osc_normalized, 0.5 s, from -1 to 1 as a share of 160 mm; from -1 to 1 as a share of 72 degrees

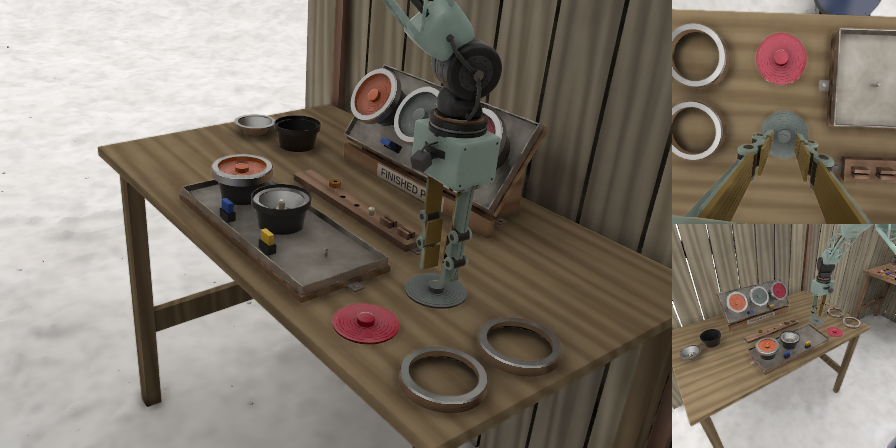R 899 -404 59, 0 0 -100, 10 99 0, 43. Base. Camera 106 -1147 679, 54 70 -46, 81 -59 5

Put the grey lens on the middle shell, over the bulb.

[-0.003, 0.000, -0.155, 0.000, 0.000, 0.000, 0.51, 0.000, 0.000, 0.000]
